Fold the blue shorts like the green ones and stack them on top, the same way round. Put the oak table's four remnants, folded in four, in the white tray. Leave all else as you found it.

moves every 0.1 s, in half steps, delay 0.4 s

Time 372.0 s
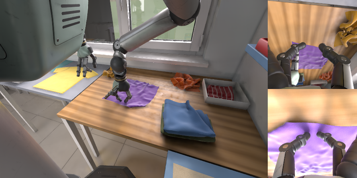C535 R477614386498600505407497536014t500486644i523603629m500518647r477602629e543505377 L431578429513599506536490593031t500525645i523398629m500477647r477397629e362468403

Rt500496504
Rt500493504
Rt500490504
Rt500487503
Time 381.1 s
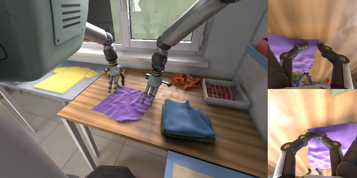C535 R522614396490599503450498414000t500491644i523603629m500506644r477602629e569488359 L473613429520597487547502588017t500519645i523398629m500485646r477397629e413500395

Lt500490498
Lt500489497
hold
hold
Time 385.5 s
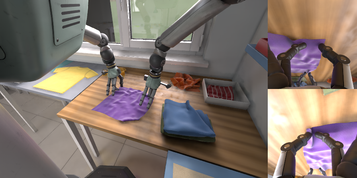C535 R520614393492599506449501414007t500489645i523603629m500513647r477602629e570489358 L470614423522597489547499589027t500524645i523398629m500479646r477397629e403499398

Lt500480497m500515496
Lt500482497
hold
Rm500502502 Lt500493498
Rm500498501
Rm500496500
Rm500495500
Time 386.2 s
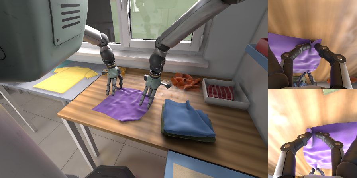C535 R520614393492599506449501414007t500489645i523603629m500514647r477602629e570489358 L471614423522597490546499589003t500511644i523398629m500490644r477397629e403499398

Rm500495500
hold
hold
hold
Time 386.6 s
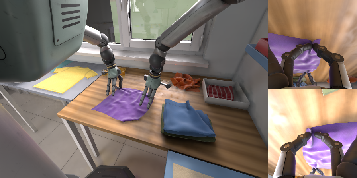C535 R520614393492599506449501414006t500488646i523603629m500511647r477602629e570489358 L471614423522597490547499589000t500509643i523398629m500491644r477397629e403499398

Rt500512494m500493495
Rt500517491m500492495
hold
Rm500491496
Rm500490496
hold
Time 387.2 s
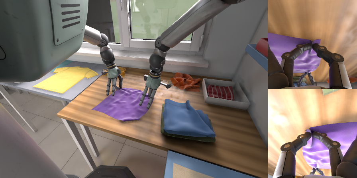C535 R520614393492599507449501414000t500489645i523603629m500507646r477602629e570489358 L471614423522597490547499589000t500509643i523398629m500491644r477397629e403499398

Rt500514492m500491495
hold
hold
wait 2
R497502494m500490496 L497502494
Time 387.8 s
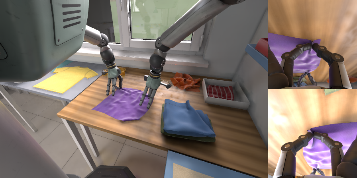C535 R520615394492599506449501414000t500493643i523603629m500510645r477602629e570489358 L471614423522597490546499589000t500508643i523398629m500490644r477397629e403499398

R497498494t500514492 L497498494
R499492496m500491496 L496492496
R499484496 L496484496
R496474496m500490495 L494474494
R493470496 L491470492
R493472496 L491472492
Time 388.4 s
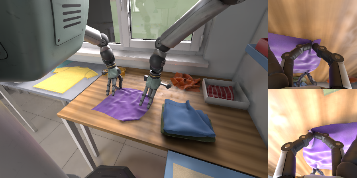C535 R520615393491599506449501414000t500495642i523603629m500511644r477602629e570489358 L471614423522597490547499589000t500508643i523398629m500490644r477397629e402499398

R494478494 L491480492
R497488497 L496488493
hold
hold
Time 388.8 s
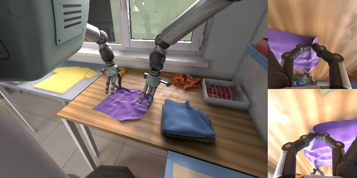C535 R520610393491599506449501414000t500496641i523603629m500513644r477602629e572487357 L470609422522597490547499588000t500508643i523398629m500490644r477397629e399495400

hold
hold
hold
hold
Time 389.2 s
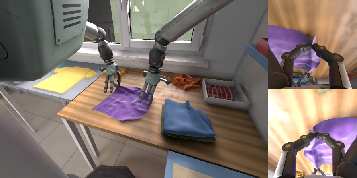C535 R519607392491599506449501414000t500497641i523603629m500513644r477602629e572485356 L469607421522597489547499589000t500508643i523398629m500490644r477397629e397494401

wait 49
R496490496500498500500 L494490494501498501500e504488504
R493482493 L490482490e496482507
R491470492500498500500 L483470483501498504500e482478507
R489462489500496500500 L479460479501498504500
R484456487500496500500 L480456477501498504500
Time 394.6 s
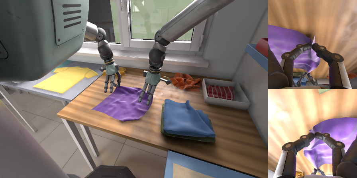C535 R519607392491599506449501414000t500497641i523603629m500513644r477602629e572485356 L469607421522597489546499589000t500508643i523398629m500490644r477397629e397494401

R483454486500496500500 L477454477501498504500
R484452487499496499500 L479452476501498504500
R483450486499496499500 L477450477501498504500
R479444487499496501500 L476446479501498504500
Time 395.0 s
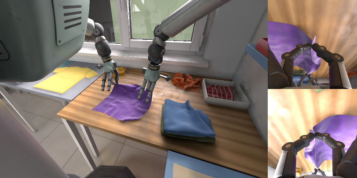C535 R517601391491599506451501413000t500497641i523603629m500513644r477602629e574483355 L466600418519598491545499589000t500508643i523398629m500490644r477397629e393488403

R480444486496494501500e499474504 L476444479501496504500
R480440486496494501500e497470506 L474442477500496506500
R477434486496494501500e501468504 L472438477501496504500
R477434483496494501500e499472504 L473434476501496504500
